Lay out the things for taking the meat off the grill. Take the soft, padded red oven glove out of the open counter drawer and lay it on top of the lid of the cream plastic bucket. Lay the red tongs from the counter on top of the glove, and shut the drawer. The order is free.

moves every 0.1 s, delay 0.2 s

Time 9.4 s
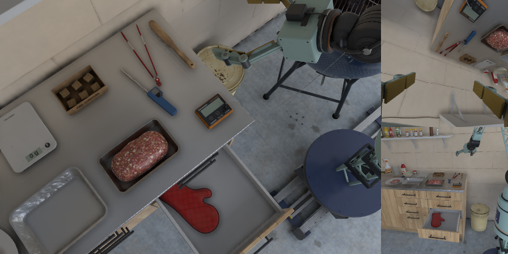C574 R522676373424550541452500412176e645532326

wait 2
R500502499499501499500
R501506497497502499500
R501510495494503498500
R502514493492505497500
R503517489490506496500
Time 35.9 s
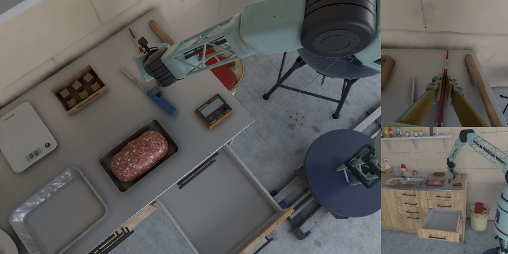C574 R452767401471579554588500547011e561620340

R500498500
R501485500
R503470500
R508455500
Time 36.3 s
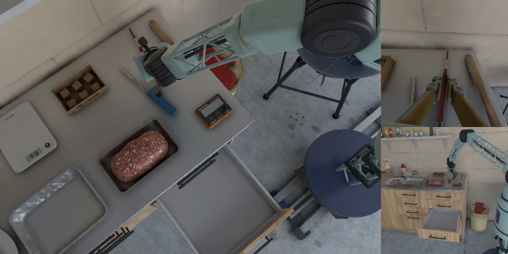C574 R452764402470578555588500548011e562618340

R513449502
R517457503
R517471503
R510487502
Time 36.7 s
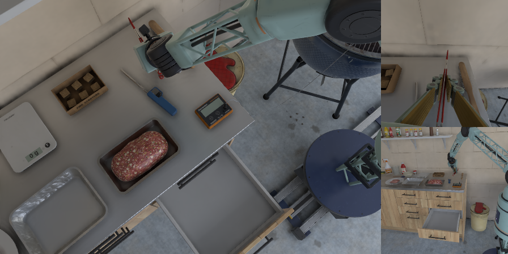C574 R458745402469578554588501548011e570603339

R504496501
hold
hold
R511499509500498501500
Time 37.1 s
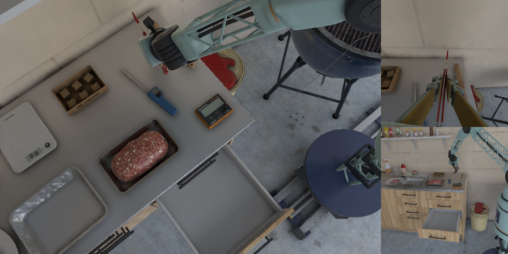C574 R459744402471579554588500547011e572599339

R523499520500497501500
R536501530499495501500
R542503534499495500500
R545506537499496499500
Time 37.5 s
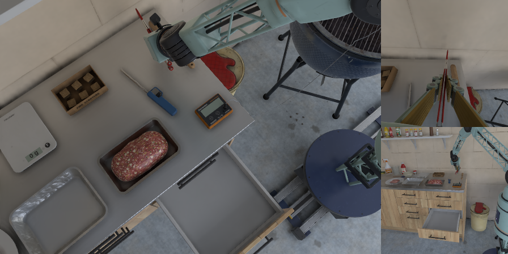C574 R467744409467578553586501551011e576594344

R545509537499497498500
R542516536499497498500
R540523534499498498500
R536532531499500497500
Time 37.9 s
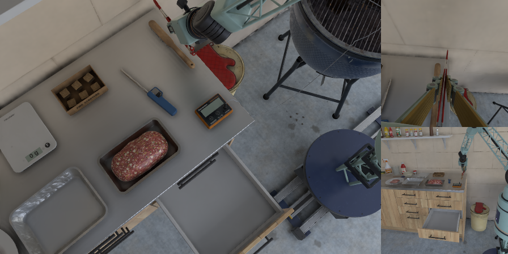C574 R488749426464579550582501557011e584588357

R533538528499501497500
R530542526499502498500
R527545523499502499500
R524548520499502499500
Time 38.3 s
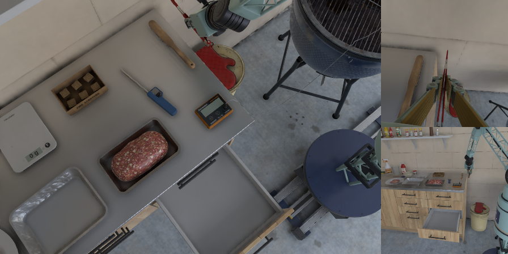C574 R501765437467581549583500556011e585594369

R520550517
R519551515500502499500
R518552513
R517553511
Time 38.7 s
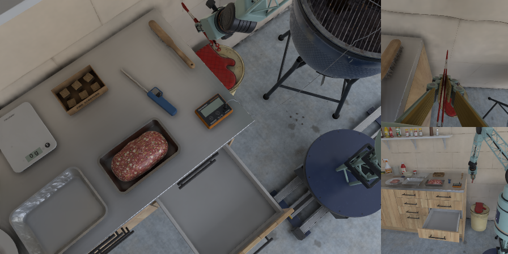C574 R508783443468582548584500555011e581608379

R517552511500501500500
R517554510
R516554509500501500500
R516554508501501501500
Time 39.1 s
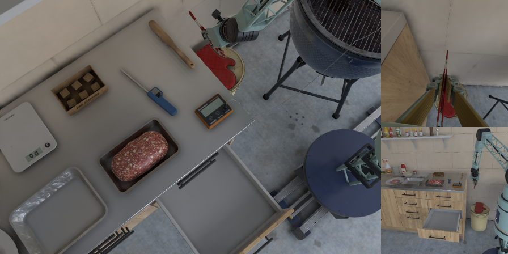C574 R516808449470582549585499553011e576625387

R516555508
R515554507501500501500
R515554506501500501500
R514554505502500502500
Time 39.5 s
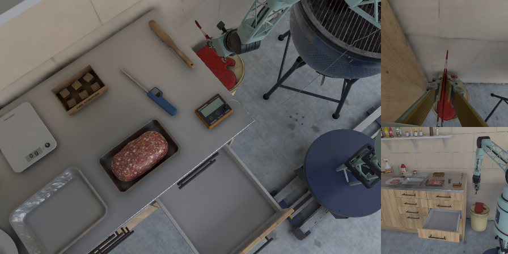C574 R522831452470582550585499552011e574645394

R514555505
R514555505501499501500
R514556504501499501500
R512556503502499502500
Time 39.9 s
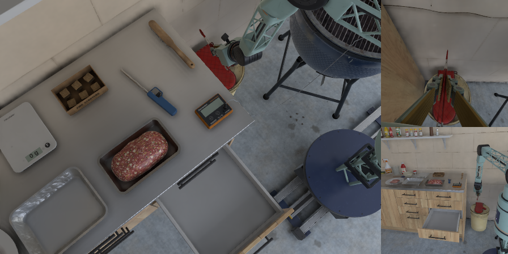C574 R527851454469580551585499552011e573667398

R510556503
R507555502
R504554501
R502548500
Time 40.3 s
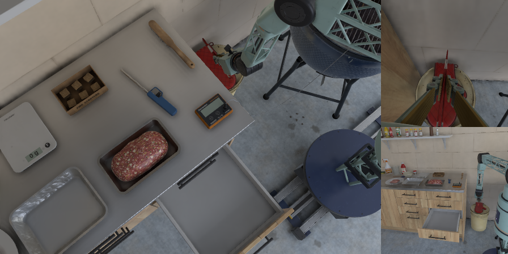C574 R532877455468579552585500553011e574691401

R501538500
R501527499
R501519500500499501540
R500509500500499501540
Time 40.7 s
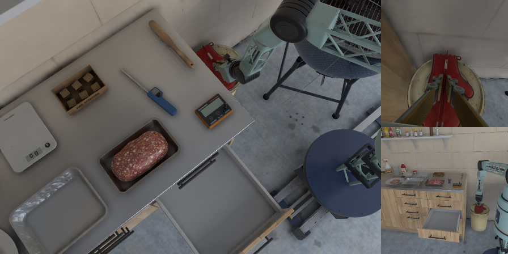C574 R532892455468579552585500553011e576708400

R500502500500499500540
R499498500500500500540
R500499500500500500529
R500500500
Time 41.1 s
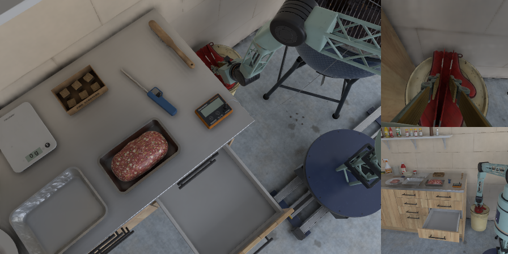C574 R532894455467579552585500553046e576711400

hold
hold
hold
hold
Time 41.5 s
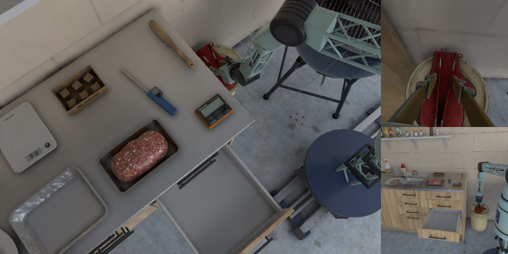C574 R532894455467579552585500553062e576711400

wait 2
R501485498
R503470496
R508457488
R515455479499500500460
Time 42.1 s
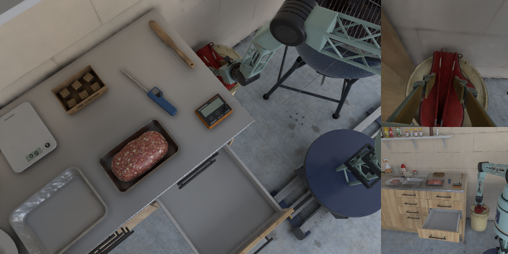C574 R532888454466578552584500554062e575705400

R523456471500500499460
R528460468500500499460
R531466467499499498500
R533468466499499499460
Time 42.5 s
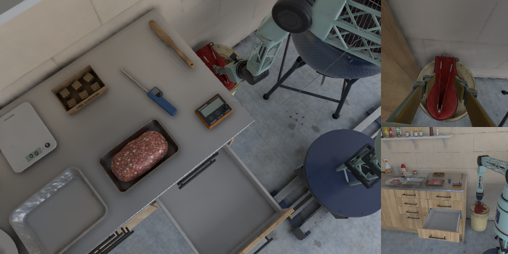C574 R541870443466579552584501554051e572686398

R536471464499499498462
R537474463499499498500
R536475463499499499500
R536477461499499499500
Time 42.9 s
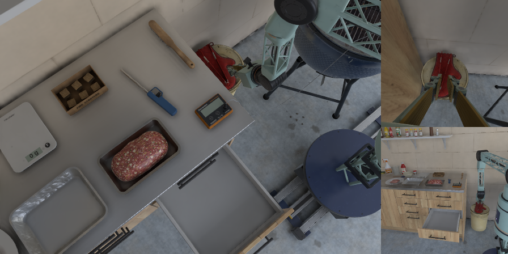C574 R555857429465580550583501556001e570673395

R536478460500498498500
R536479459499498498500
R535481458
R533482456499498499500
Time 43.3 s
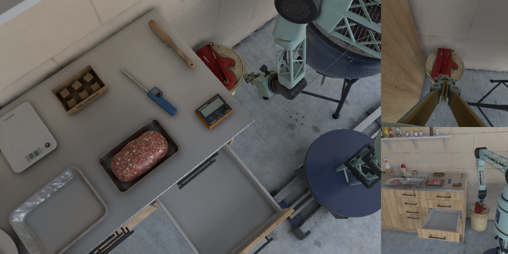C574 R570848412465581547581501559000e567667389

R532484453499498498500
R530486452499498498500
R526488449499497498500
R523490447499496499500
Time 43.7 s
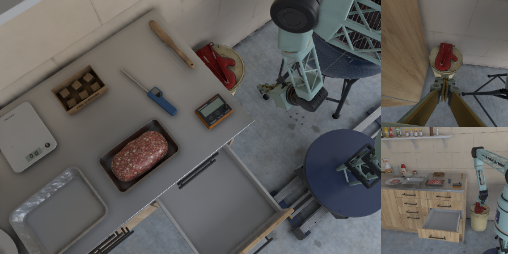C574 R582841396465582545580501560000e562667378

R519494445499496499500
R515497443499496498500
R512499442499496498500
R510500443499496498500
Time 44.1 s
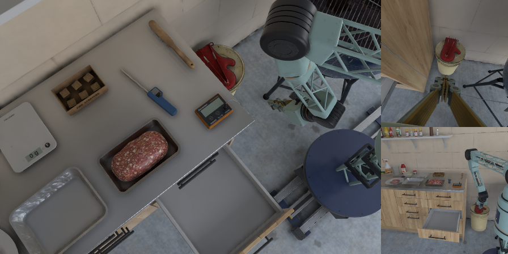C574 R591838374464583542576501565000e553673354

R508502446499495499500
R507502447499495499500
R506502449499495499500
R506502450499495498500
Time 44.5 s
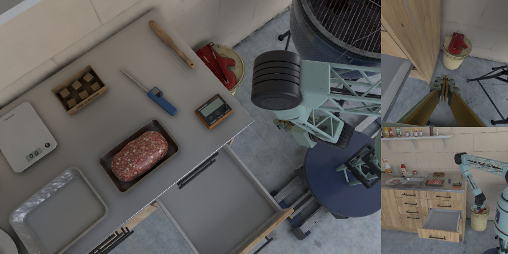C574 R594838351463584538572501569000e547679320

R506503451499495499500
R506502452500495499500
R506502451500495499500
R506501452500495499500
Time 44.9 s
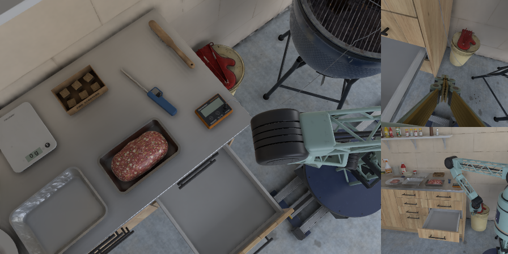C574 R597839328461585535566500575000e549682285

R507501453499495499500
R508500453499495499500
R508499453500495500500
R508500454500495500500
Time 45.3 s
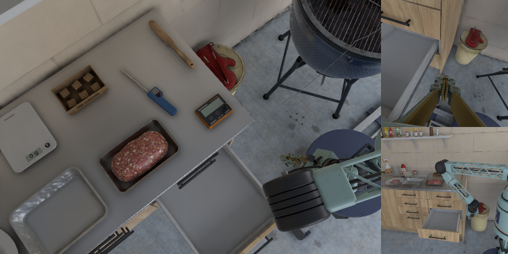C574 R599839311459585532562500579000e559681251

R509500454500495500500
R510500454500495500500
R511500453500495500500
R511502454500495500500
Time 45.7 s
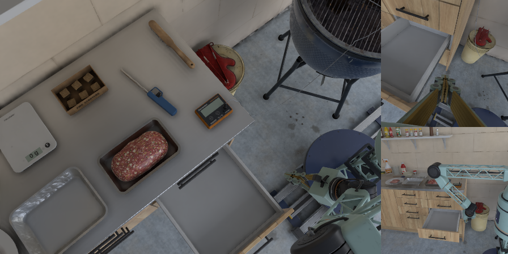C574 R603839291456585529556500583000e576679220

R510502453501495501500
R511503451501495501500
R512504448500495501500
R511508447500496501500
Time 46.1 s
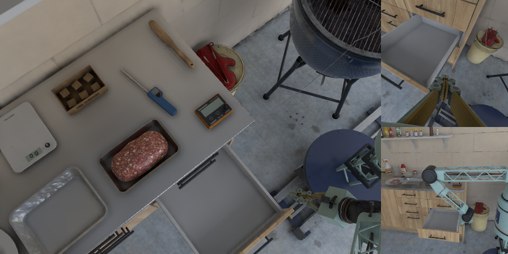C574 R607839272452584527550500587000e598676194

R510513446501497502500
R506522448501498502500
R500531453501498502500
R487538469501499501500
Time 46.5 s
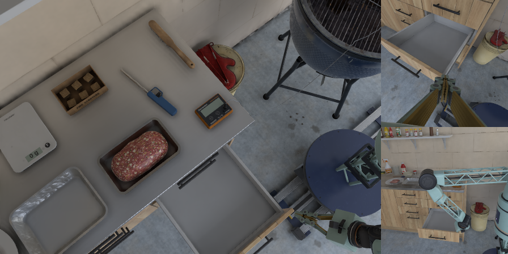C574 R611844250448582526545500589000e623675175

R475541487501500501500
R469535506
R468524517
R470511526498499500500
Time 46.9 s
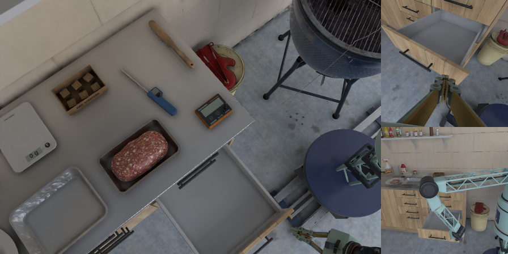C574 R604860240446579529546499589000e622686175

R471503533
R469500540
R464500546
R462500549
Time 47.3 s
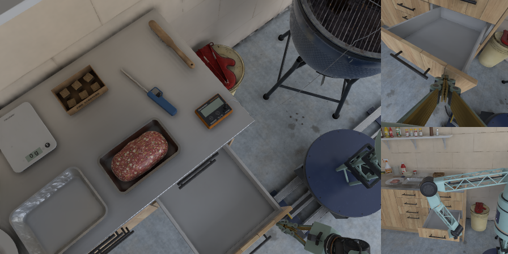C574 R591864252446580527544500590000e603691190

R462499550
R463499550
R463499550
R462499550
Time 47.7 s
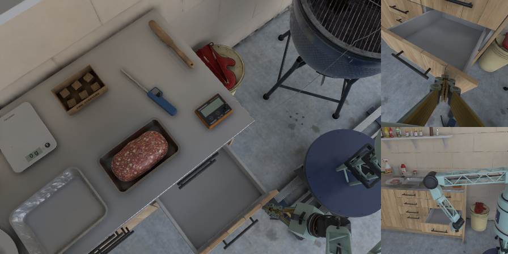C574 R576864271446580526544500590000e578691217

R462499550
R463499549
R463499549
R463499549
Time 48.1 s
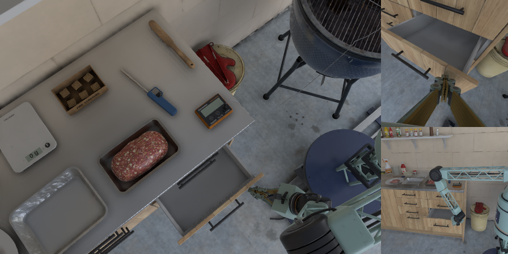C574 R561864290446580526544500590000e560689248

R463499549
R462498550
R463498549
R466498544
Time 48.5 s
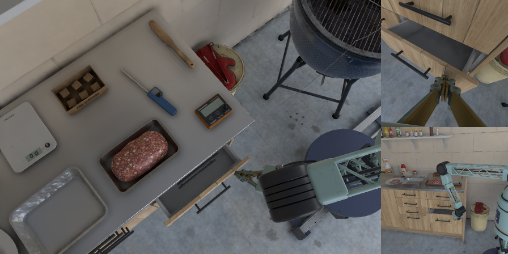C574 R548864307447580526544500590000e551686278

R472498537
R480498528
R486499521
R492499512
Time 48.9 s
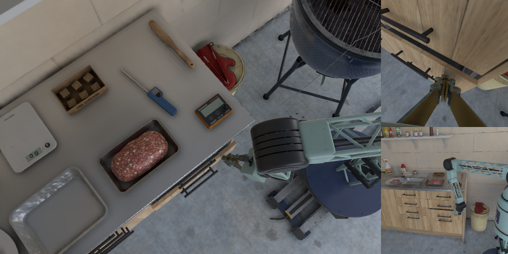C574 R534864324447580527545500589000e548682299

R496499505
R498499502
hold
hold
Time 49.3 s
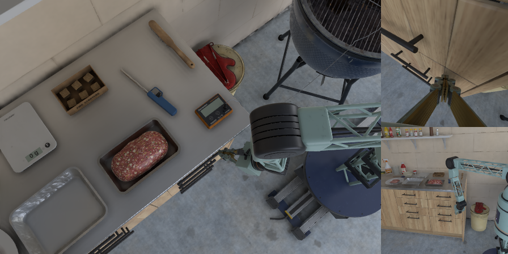C574 R533864327447580527545500589000e547682302

R504497494
R513495484500500501540
R524492471500500500540
R530488463500500500540
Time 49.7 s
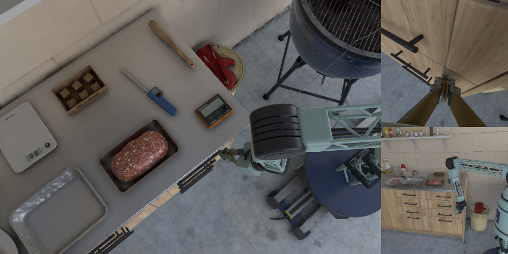C574 R535863324446580527545500589000e548682299

R531483460501500501540
R531479461501501500540
R526480468501501500540
R520483477500500500540
